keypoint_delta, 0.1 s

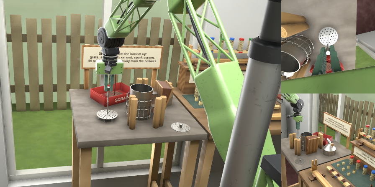R -94 549 1304, 1 100 0, -97 1 -26, 13. Base. Camera 681, 3 39 92, 100 -9 0

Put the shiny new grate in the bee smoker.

R500476500488499497512499503
